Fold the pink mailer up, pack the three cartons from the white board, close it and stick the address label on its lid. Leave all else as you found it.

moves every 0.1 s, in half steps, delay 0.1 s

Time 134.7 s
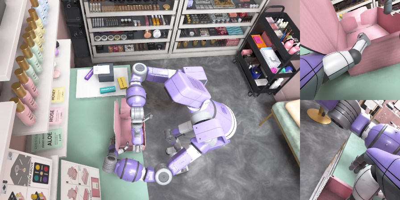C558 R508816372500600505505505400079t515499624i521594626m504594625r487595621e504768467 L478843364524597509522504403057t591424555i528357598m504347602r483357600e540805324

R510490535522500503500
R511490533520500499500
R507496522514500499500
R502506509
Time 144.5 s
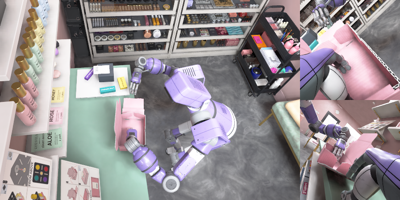C558 R499826470485579441482439423032t515524624i521570626m504571625r487571621e575828518 L498837384493600501500501400080t515501624i521406625m504407625r488405622e551812316

R499526486491500502500 Lm499498501
R500522487493500501500 Lt500499501
R499514493 Li500499501
hold
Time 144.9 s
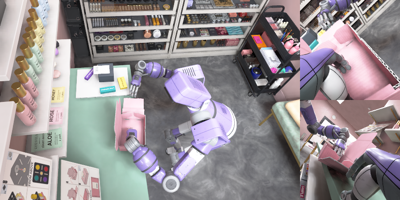C558 R499832467484575435482433428032t515524624i521570626m504571625r487571621e577832514 L498837384493600501500501400080t515501624i521406625m504406625r488405622e551812316

R497500500500500500500
R497500500 Lm500499500
L500520500t500493501i500503500m500502500
Lt500484501i500508501m500505500
R497502500 Lt501476500i500512500m500507499
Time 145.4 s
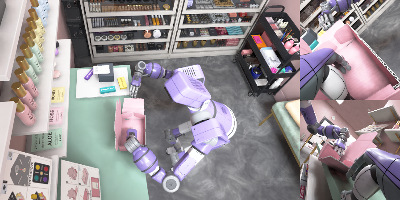C558 R499832467484574435483433428032t515524624i521570626m504571625r487571621e577832514 L498837384493600501500501400080t515501625i521407626m504406626r488405622e551812316

Lt501477500
Lt501481500i500511500m500502500
Lt501490500i500506501m500498501
Lt501497500i500502501m500497501
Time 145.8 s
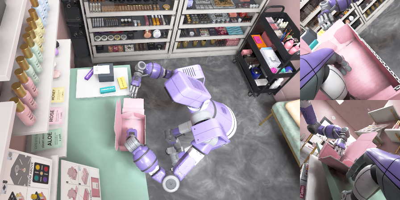C558 R499833467484574435483433428032t515524624i521570626m504571625r487571621e577832514 L498837384493600500500500400064t515491625i521411626m504412625r488405622e551812316

Lt500502500i500500501m500497500
R502502493t500495500i500505500m500505500r500505500 L500522497t500505500i500498500m500497500
R509506483 Lt500506500i500497500
R513504474500498500500 Lt500507499i500496499
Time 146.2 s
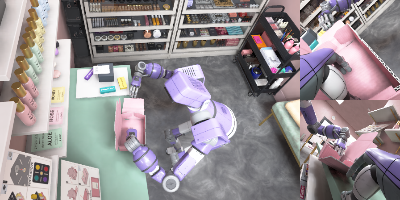C558 R499833466484574435483433428036t515521624i521572626m504573625r487573622e577832514 L498837385493600500500500400065t515490625i521412626m504408626r488405622e551812316

R512496473i500502500 Lt500508499m500499499
R509482470500496500500
R504468466502494499500m501503501 Lt501504500i501494500m500499500
R496458460504492499500i501503500m501503502
